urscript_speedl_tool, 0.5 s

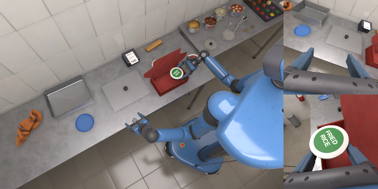R 261 1347 743, -74 58 -33, -40 0 92, 86. L -81 1215 336, -50 64 58, 76 0 65, 94. Base. Camera 1496, -2 92 39, 100 2 0

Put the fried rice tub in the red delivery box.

speedl(in_tool([0.084, 0.040, 0.177, 0.15, -0.01, -0.11]), a=5) # right
rq_move(32) # right
speedl(in_tool([0.000, 0.000, 0.000, 0.00, 0.00, 0.00]), a=5) # left
rq_move(0) # left
set_base([0.000, 0.000, 0.000])
